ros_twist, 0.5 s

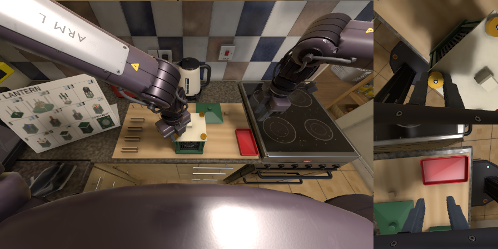R 434 -298 224, 0 0 -100, -100 0 0, 34. L 353 42 189, 0 0 -100, 64 -77 0, 22. Base. Head 0 57. Camera 125 -2 630, 54 0 -84, 0 -100 0

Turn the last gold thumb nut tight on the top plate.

right_twist: {linear: {x: 0.000, y: 0.000, z: 0.000}, angular: {x: 0.00, y: 0.00, z: 0.00}}
right_gripper: {position: 0.034}
left_twist: {linear: {x: -0.002, y: 0.000, z: -0.002}, angular: {x: 0.00, y: 0.00, z: -1.22}}
left_gripper: {position: 0.034}
cmd_vel: {linear: {x: 0.000, y: 0.000}, angular: {z: 0.000}}
head: {pan: 0.00, tilt: 0.00}
